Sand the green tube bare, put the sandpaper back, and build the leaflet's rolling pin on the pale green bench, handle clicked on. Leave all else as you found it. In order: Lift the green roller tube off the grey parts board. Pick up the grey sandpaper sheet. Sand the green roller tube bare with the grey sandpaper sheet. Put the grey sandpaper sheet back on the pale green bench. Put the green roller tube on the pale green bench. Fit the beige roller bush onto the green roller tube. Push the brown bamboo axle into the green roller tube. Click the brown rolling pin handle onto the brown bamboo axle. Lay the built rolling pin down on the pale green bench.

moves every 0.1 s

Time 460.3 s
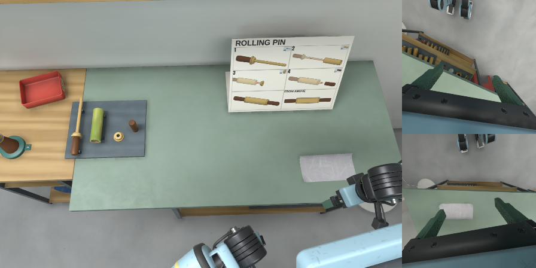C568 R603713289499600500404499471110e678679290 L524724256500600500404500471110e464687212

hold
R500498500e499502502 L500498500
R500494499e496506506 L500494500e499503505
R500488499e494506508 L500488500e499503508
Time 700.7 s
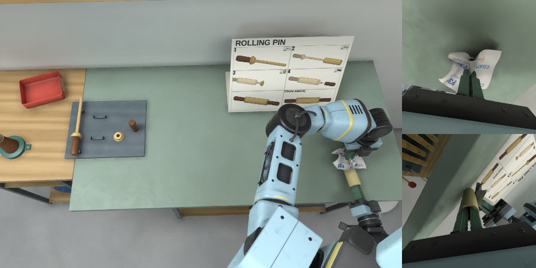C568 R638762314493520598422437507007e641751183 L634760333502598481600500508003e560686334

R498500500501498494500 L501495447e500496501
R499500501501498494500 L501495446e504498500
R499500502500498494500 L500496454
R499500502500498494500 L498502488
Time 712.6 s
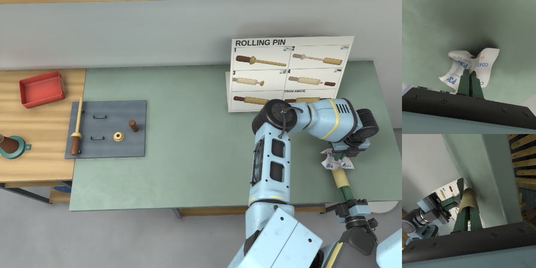C568 R627762313493519598479596480007e659747188 L624760334502598481600500507003e550684336

R500500499500499496500 L499501475
L500500471
hold
R500500502
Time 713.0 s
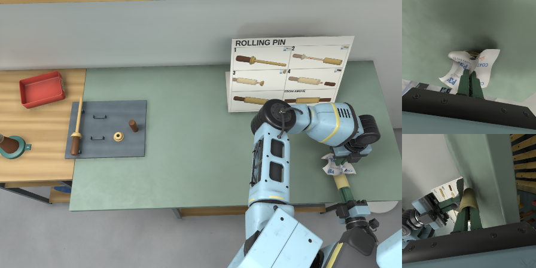C568 R627762312493519598484597480007e660747187 L624760330502598482600500507003e550684337

R500500502500500500500
hold
hold
hold
R499500502500500498500 L499501477
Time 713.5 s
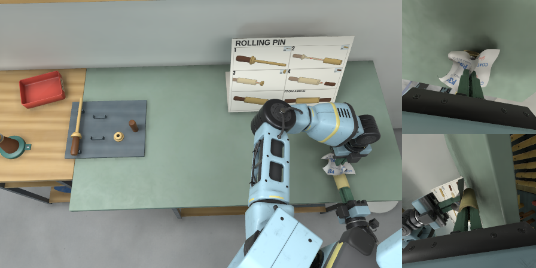C568 R627762312493519598484597480007e660747187 L624760329502598482600500508003e550684337

R499500502500499495500 L500497457
R499500502500499495500e506498505 L501495448e506498500
R499500502500499495500 L501496454e509498500
R499500502500499495500 L498503489e502500500
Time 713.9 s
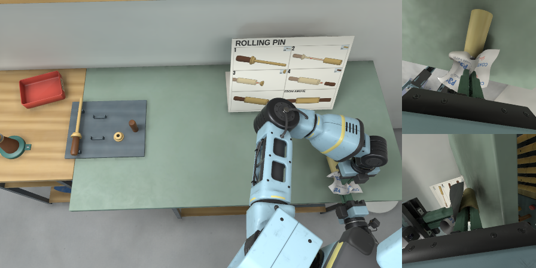C568 R627762312493519598492598481007e661747188 L625756311502598482600499507003e551683337

R499500502500499495500 L496509525
R499499502499499495500 L494513546
R499500501499499495500 L494514550
R499500500500499495500 L495515550
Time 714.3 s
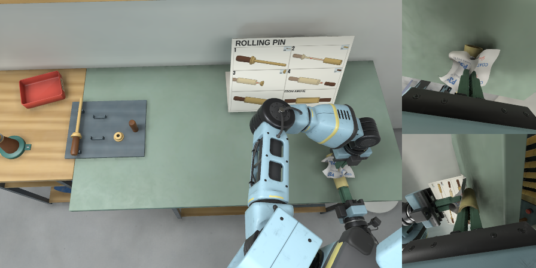C568 R626762313493519598500598481007e662746189 L623760329502598481600500507003e549683337

R499500500500499495500 L495514544
R499500500500499495500 L498507510
R499501500501498495500 L501500472e499497501
R499501500501498494500 L502496451
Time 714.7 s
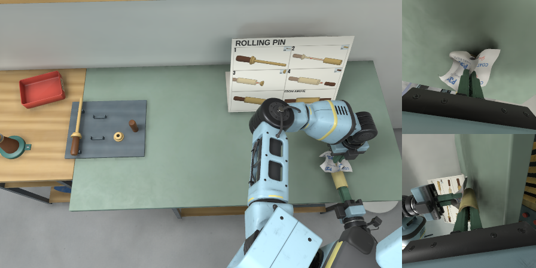C568 R626762312493519598508598482007e663746190 L622760329502598481600500508003e548684337

R499500500500498494500 L502495446
R499500501500499495500 L502495447
R499500502500499495500 L502496454
R499500502500499495500 L500502489
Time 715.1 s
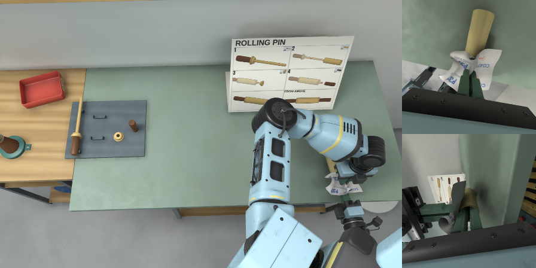C568 R626762312493518598516597483007e664746190 L623756311502598482600500507003e550683337

R499500502499498495500 L497509526
R498499502499498495500 L495513546e493501500
R498500500500499495500 L495515551
R499500500500499495500 L495515550
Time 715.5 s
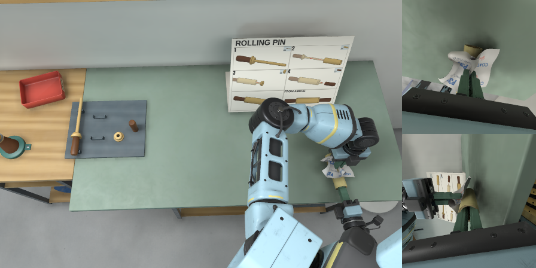C568 R625762313493519598523596483007e665745191 L622759327502598481600500507003e548683337

R499500500500499495500 L495514543
R499500500500499495500 L496507509
R499500500500498495500 L499500472
R499501500500498495500 L501496451
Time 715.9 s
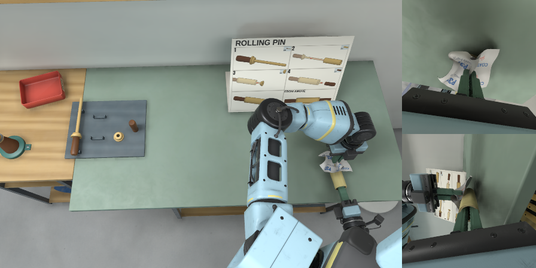C568 R625762312493519598531594484007e667744192 L621760329502598481600499508003e547684337

R499501500500499495500 L501495447e503497501
R499501501500499495500 L500495448e506497500
R500500501500499495500 L500496455e507499499
R500500501499499495500 L499502488
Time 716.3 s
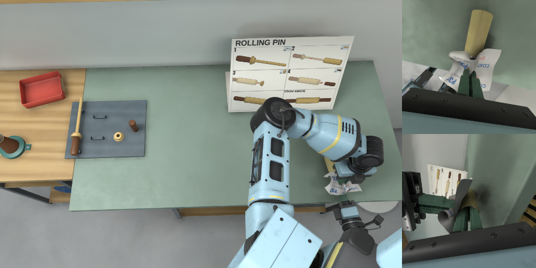C568 R624762312493518598539591486007e667744192 L622756311502598482600499508003e549682337

R500500502499499495500 L497509525
R499500503499499495500 L495513547
R499500501499499495500 L494515551
R499500500500499494500 L494515550
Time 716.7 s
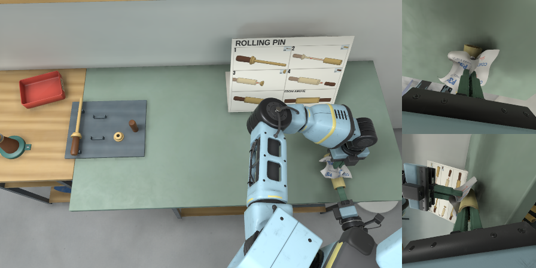C568 R624762313493519598546588486007e668743194 L621760329502598481600499507003e547683337

R499500500500499494500 L494514544
R499500500500499495500 L497507509e500500500
R500500500500498495500 L500500472e499497501
R499501500500498495500 L501496451e499498501
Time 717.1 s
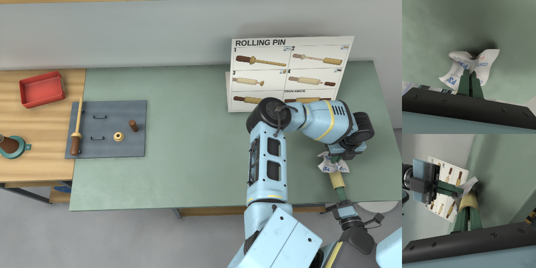C568 R624762312493519598553584488007e669742195 L620760329502598481600500508003e546683337

R499501500500499495500 L501495447e502499500
R499500500500499495500 L501495447e506500499
R499500501500499495500 L501496454e508501499
R499500501500499495500 L499503489e502502500
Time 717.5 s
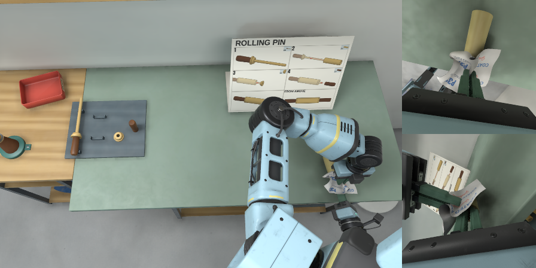C568 R623762312493518598560580490007e670742195 L621756311502598482600500507003e548682337

R499500502499499495500 L497509525e495503500
R499499502499499495500 L495513547e492503500
R499500501499499495500 L495514551
R499500500499499495500 L495515550
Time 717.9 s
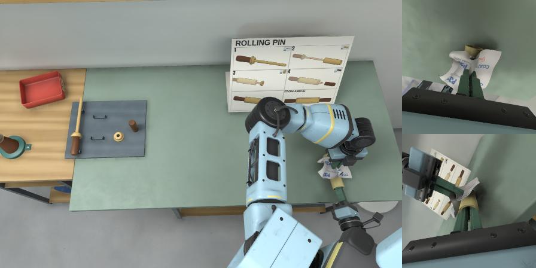C568 R623762312493519598566575490007e671741197 L619760329501598481600500507004e546683337

R499500500500498495500 L496514544
R499501500500498495500 L498508509
R499501500500499495500 L500501474
R499501500500499497500 L500500471
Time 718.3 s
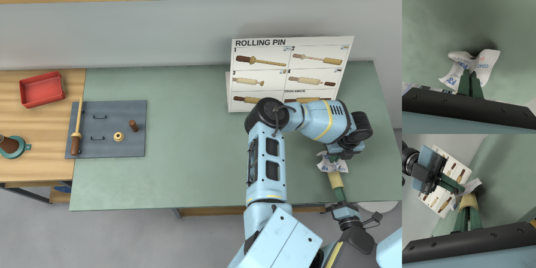C568 R622762312493519598571570491007e672740198 L619760332502598481600500508003e545683337

L499503486
hold
hold
hold
L499497498
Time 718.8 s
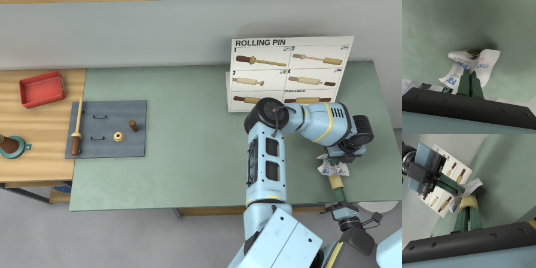C568 R622762312493519598571570492007e672740197 L619760329502598482600500507003e545683337

R500500500 L499487498e498491502
R501499492500499497500 L500475499501500500500e497484503
R502498480500499494500 L500469499504500500500
R503495465501498490500e518495479 L500477498508500501500
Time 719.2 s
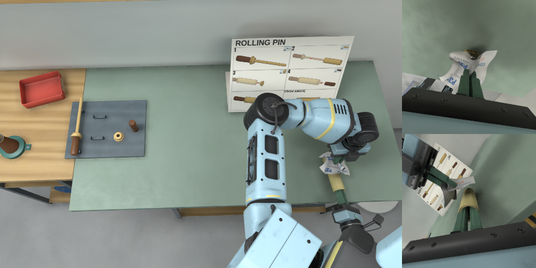C568 R623761308493519598574566493007e674740195 L619751329502599484600500507003e544678338

R503494455501497486500 L500490498512500501500
R504493456501497484500 L501499497511500501500
R503493462501497483500 L501500498508500501500
R502494471502497482500
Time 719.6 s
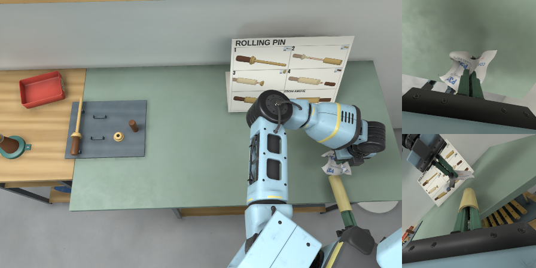C568 R624758290492520598588548497007e683737184 L619748328500600499600500507003e545675338

R501494478502497482500 L499501500501500500500
R501494481502496482500
R502494482502496482500 L500502500
R502494483502497482500 L500505500
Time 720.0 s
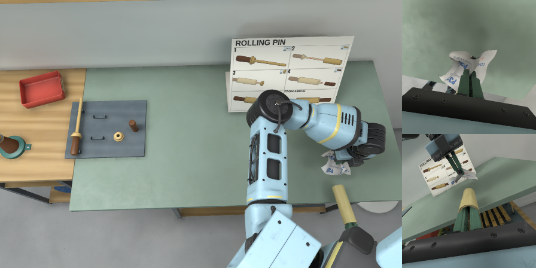C568 R625755281492519598597522503007e688734180 L619748328500600500600500507003e545675338

R501495484501497483500 L500510500
R501496487501497486500 L500518500
R501497491501498491500 L500525500
R500499495 L500528500
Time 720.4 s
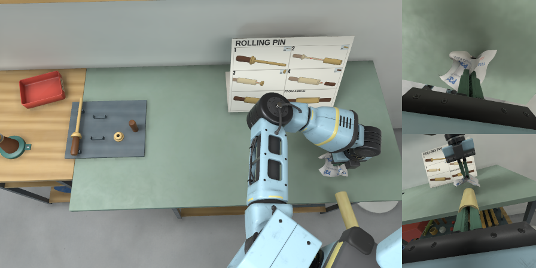C568 R625753275492519598600502507007e691731177 L619755328500600500600500507003e546679338

R500500499500500499500 L500529500
L500528500e506511497
L500526500
L500520500
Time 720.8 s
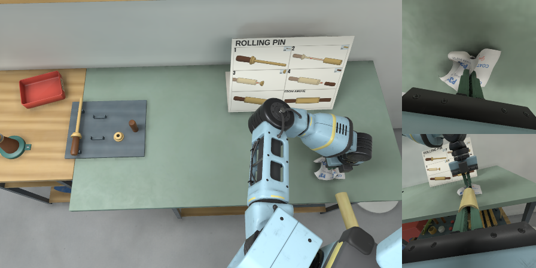C568 R625753275493519598600500507009e691731177 L619767328500600500600500507003e548684337

L500514499500500500531
L500506500
L500502500
hold
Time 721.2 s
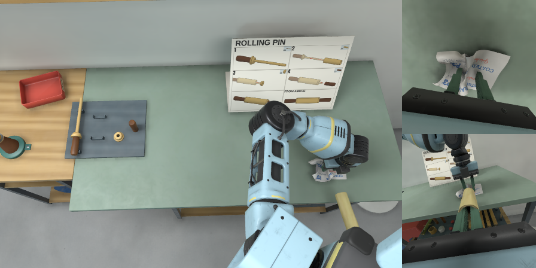C568 R625753275493519598600501507009e691731177 L619771328500600500600500507034e549686336

L500499500
L500491500
L500481500
L500466500
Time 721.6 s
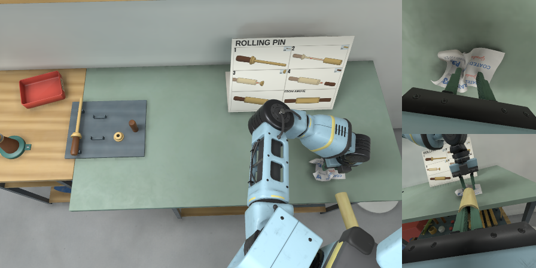C568 R625753275493519598600501507008e691731177 L619767328500600500600500507034e548684337

L500456500
L500450501e494474504
L499452500e495474503
L500462500
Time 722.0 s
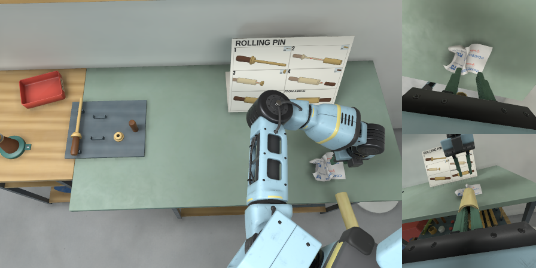C568 R625753275493519598600501507008e691731177 L619746328501600500600499507034e545674338

L500476499
L500488499
hold
L500500500
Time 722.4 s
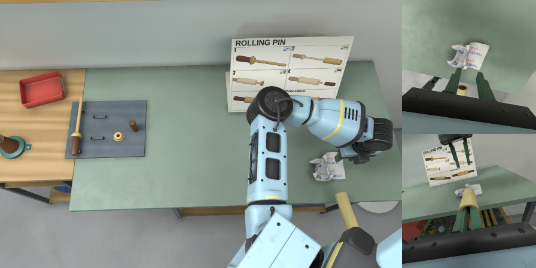C568 R625753275493519598600501507008e691731177 L619740328500600500600500507034e544671339

hold
hold
hold
R500500499
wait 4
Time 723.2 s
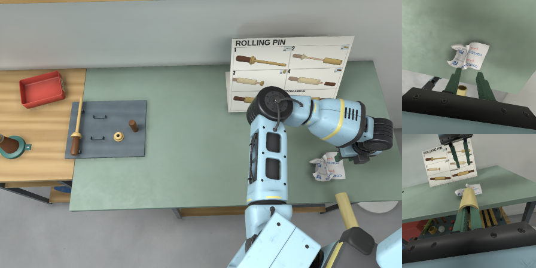C568 R625753275493519598600501507008e691731177 L619740328500600500600500507034e544671339

R502497506 L502497496497500500526
R506493514e505496513 L505493491494500500500
R511489525e508492520 L509490484490500500500
R514486533e508490524 L513489477488500499500
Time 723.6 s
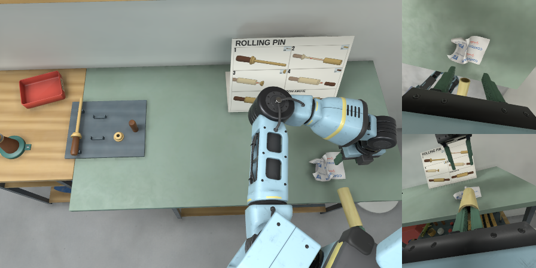C568 R628751281493519598600501507009e693729182 L621737324500600491600500507060e546671339

R515484536e508488526 L519495471490500499500
R515485535 L522503467494500500500
R512488527 L519512471
R509492518500500499500 L513518479
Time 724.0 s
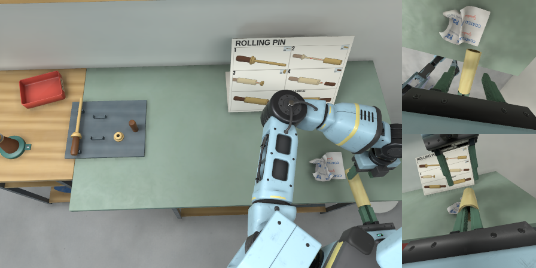C568 R634744295493519598600501507008e696725192 L629738311501598482600501507060e555674337

R504496509 L507524486e511510497
L502524493e505510498
L500520496e502509498
L500513498
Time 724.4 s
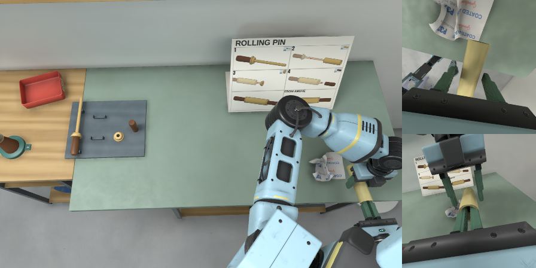C568 R635743298493519598600500508008e696724194 L631748307501598481600501507060e558678336

hold
L500502500
hold
L500500500500500500460
L500500500499500500460
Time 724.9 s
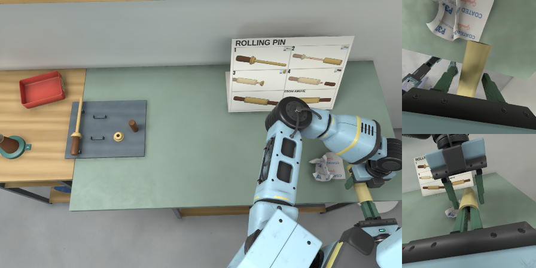C568 R635743298493519598600500507008e696724193 L631749307501598481600500507060e558679336

L500500500499500500460
L500500500500500500460
R501500500 L499500500500500500490
L499500500500500500490
L499500500500500500490
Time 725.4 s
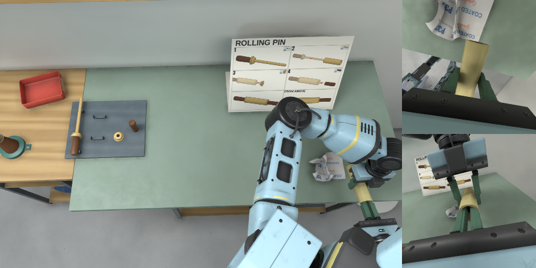C568 R634743298492519598600500508008e696724194 L631749307501598481600500508039e558679336

hold
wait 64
R501500500500501500495
hold
hold
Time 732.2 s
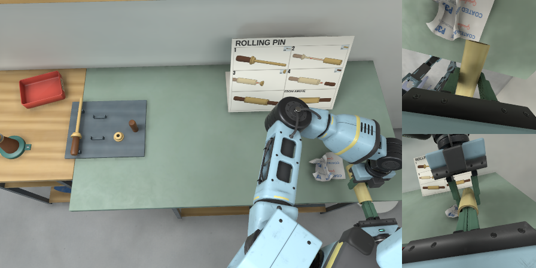C568 R635743298493519598600500507000e696724194 L631749307501598481600500508039e558679336

hold
hold
R500498493 L500500502
R501496484 L500501505
R502496478 L500502509
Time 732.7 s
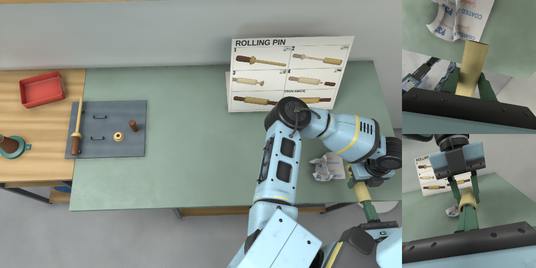C568 R635742294493519598600500507000e697723191 L631750308501598481600500507039e558679336

R502496476 L500502513
R504500485500497499500 L499500512501498500500
R508506499499493496500 L499497509501495500500
R514511509498490494500 L500494510502491501500
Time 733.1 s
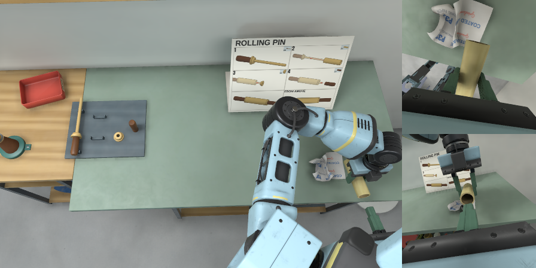C568 R637743288489520597599497512000e700721185 L631749312502598482599500511039e556679336

R519514511498487492540 L500491513502486502500
R524512509501485492540 L500489512503483502500
R529507506503484493540 L501488510503483502500
R528502503503487495535 L502490504502486502500
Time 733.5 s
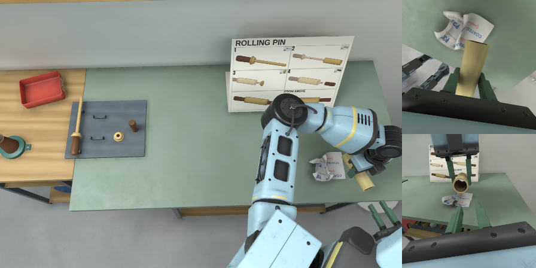C568 R647747292471521593594486532035e706713182 L631745317503599486594502533039e555676337

R523497500504490497500 L504492498502489501500e504492500
R518495499505492498500 L504494494502491501500
R518495498504493498500 L504495493501492501500
R520493497505494497500 L505495492501491501500
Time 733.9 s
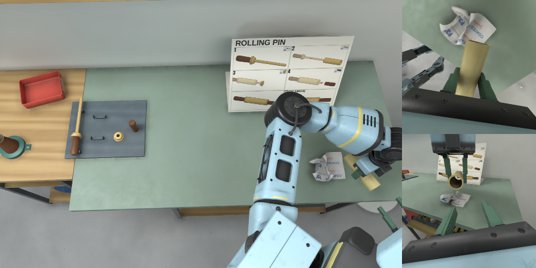C568 R656745292460517590588480543056e703718172 L632742316503599489588503547039e557674336

R524490496507495498500e477525479 L506494490502490501500
R525487494508494499500e480520484 L506493488502490501500
R527482493510494498500 L506493486502489502500
R532478490513494498500 L508492483502486502500
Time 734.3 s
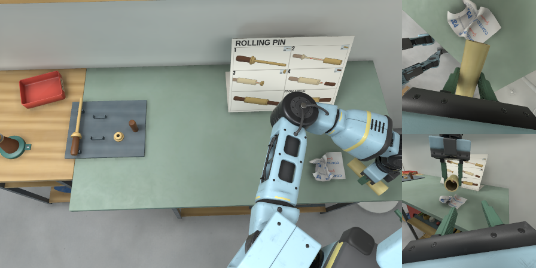C568 R667740289452509588583472548056e695726165 L635740311503600492580502561039e561672336

R537472486515494498500 L510490481502484502500
R538469482517494498500 L511489480502483502500
R537468480517495497500 L511489480503483502500
R534469479517497497500 L510490481503483502500e520490492
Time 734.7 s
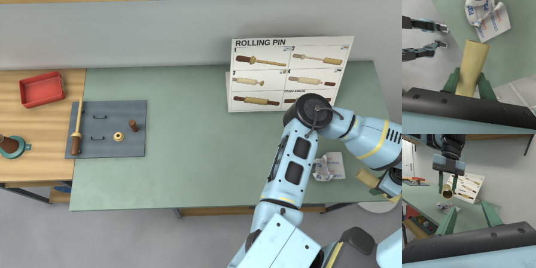C568 R683727282445490583578458547056e692729162 L640735303501600497562502578039e569670333

R531468479517497498500 L509491482502484502500
R525474482514498498500 L507493486502488501500
R518482487510499498500 L504496491501493501500
R509490493
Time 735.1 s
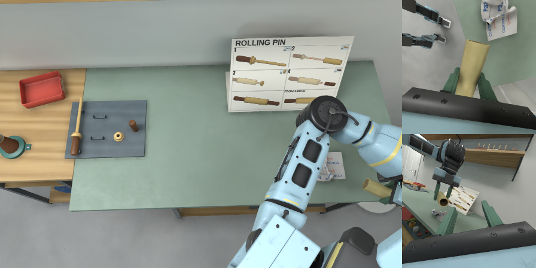C568 R694716274442476578575446538056e692729162 L643732296500600500546500589039e575667330

L500499500500499500500
hold
L500500500
B500501501
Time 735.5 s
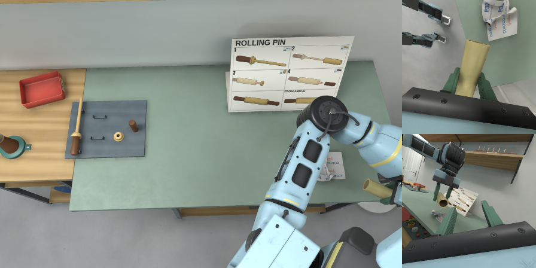C568 R695715273442475577575445538056e692729162 L643732296500600500546500589039e575667330

B499503505
B496508511
B494514519
B492520526
